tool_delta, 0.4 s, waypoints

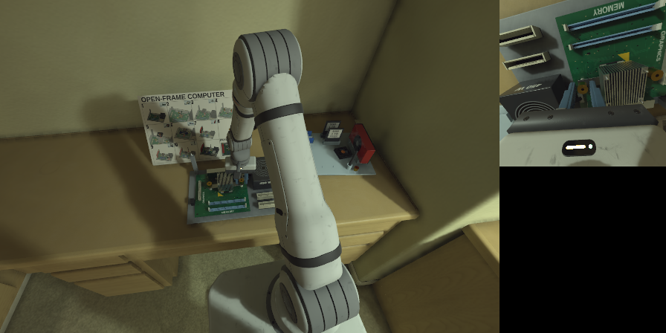R -33 723 526, 0 100 0, -100 0 -1, 26. Camera 778, 0 77 64, 100 0 0

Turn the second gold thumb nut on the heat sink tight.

R501500499500500501488
